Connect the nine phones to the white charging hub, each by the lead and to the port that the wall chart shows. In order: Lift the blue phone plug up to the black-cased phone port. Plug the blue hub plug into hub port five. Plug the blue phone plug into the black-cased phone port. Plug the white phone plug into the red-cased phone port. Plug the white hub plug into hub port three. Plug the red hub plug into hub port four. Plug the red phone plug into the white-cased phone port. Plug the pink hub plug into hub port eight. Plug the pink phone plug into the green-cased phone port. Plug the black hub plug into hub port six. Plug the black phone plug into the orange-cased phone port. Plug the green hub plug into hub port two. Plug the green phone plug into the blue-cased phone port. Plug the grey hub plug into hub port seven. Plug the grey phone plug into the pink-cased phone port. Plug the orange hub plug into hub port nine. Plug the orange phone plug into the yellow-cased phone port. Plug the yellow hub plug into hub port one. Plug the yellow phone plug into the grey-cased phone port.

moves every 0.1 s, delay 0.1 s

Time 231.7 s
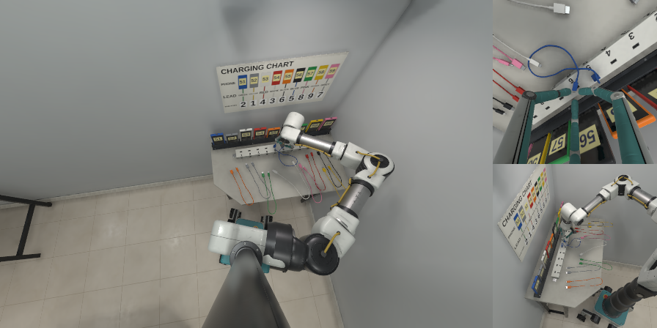C569 R560753382506599513453491588019t500484699i513508699m486508700e618661307

R498493499497517500500
hold
R499498499499504500500
R499499499
hold
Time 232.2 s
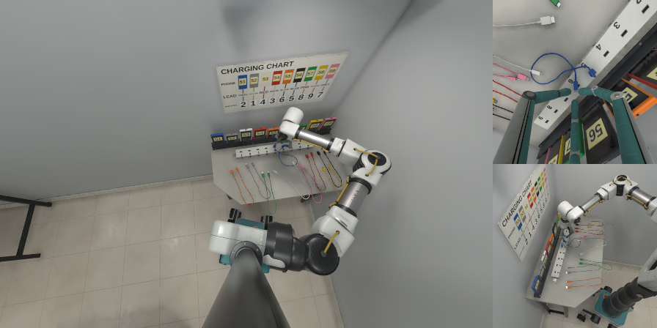C569 R560751382507599508471495595019t500484699i513508699m486508700e615661309

hold
R499507499
R498515500
R498524500500499499500e496511502
R497526501e495512502
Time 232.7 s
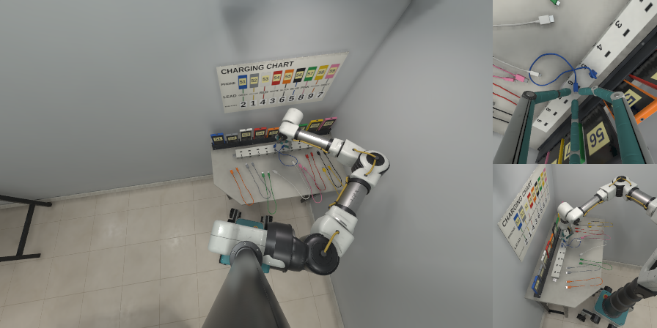C569 R560755382507600507471495595019t500484699i513508699m486508700e615662310

R497521500e497509501
R498515499
R499509499
R499505499
R499503499
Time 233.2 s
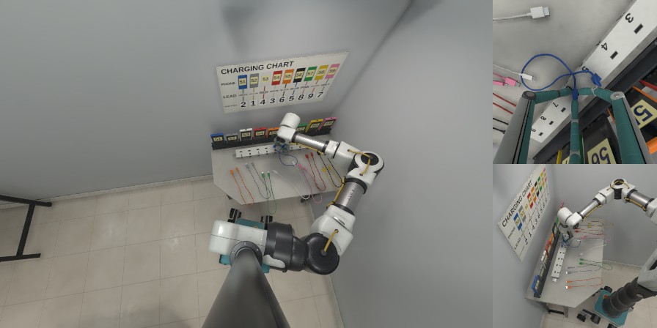C569 R559763382508599507470495595019t500484699i513508699m486508700e613666311

Rm501500500
R499501499
Rt500503500i498499500m501500500
Rt500505500i496498500
Rt500505500i496498500
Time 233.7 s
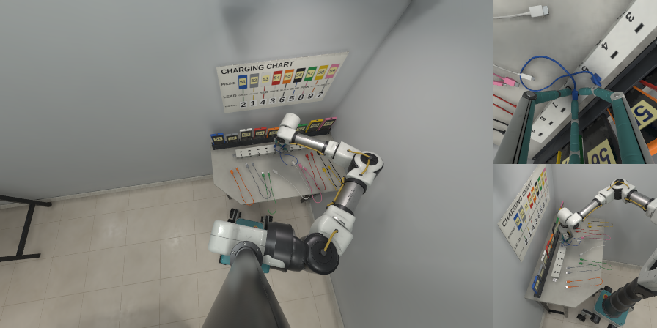C569 R559763382508599508470495595017t500486699i513507699m485508700e613666311

Rt500501499i498499499m503499499
Rt500505498i494496497m508495497
Rt500508497i490494496m512493496
Ri490494496
Rt500508497i489493496m511494496
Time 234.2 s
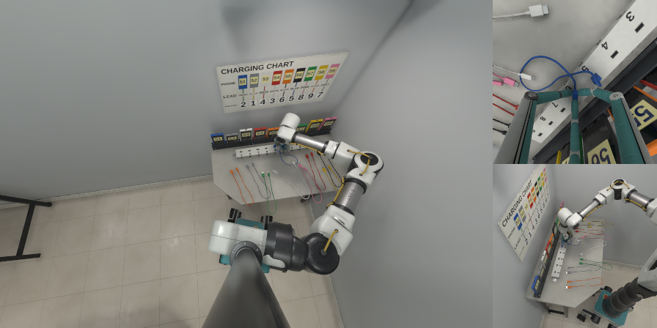C569 R560763382508599508470495595013t500489699i511506699m487507699e613666311

R498500498
R498497498t500508497
R498492498m509495498
R499483499
R499475499t500505498i493493497m504498499
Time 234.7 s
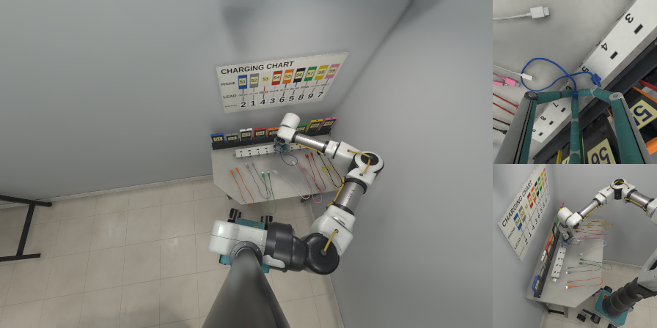C569 R559762382508599507470495595011t500489698i510507699m490506698e613666311

R499478499t500505499
hold
Ri493493497
hold
hold
